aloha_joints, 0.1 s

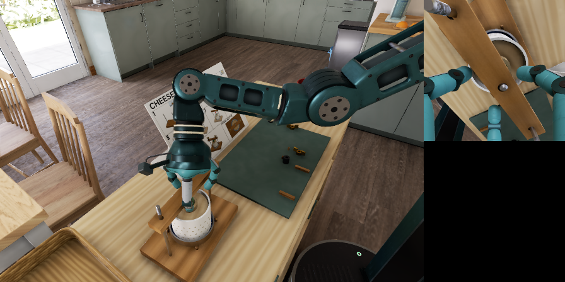R joints 0 48 54 38 -98 94, 630 61 182, 5 -4 -100, 3 -100 4, 66, tips 0 -41 152, 36 21 152, -36 21 153. Torso joints 743. Base. Camera 542 436 626, 7 -79 -61, -100 -7 -3
[-0.001, 0.841, 0.935, 0.664, -1.714, 1.647, 0.45, 0.000, -0.041, 0.152, 0.036, 0.021, 0.152, -0.036, 0.021, 0.153, 0.743, 0.000, 0.000, 0.000]

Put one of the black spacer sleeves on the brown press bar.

[0.001, 0.840, 0.979, 0.668, -1.749, 1.673, 0.40, 0.000, -0.035, 0.152, 0.031, 0.018, 0.153, -0.031, 0.018, 0.153, 0.743, 0.000, 0.000, 0.000]
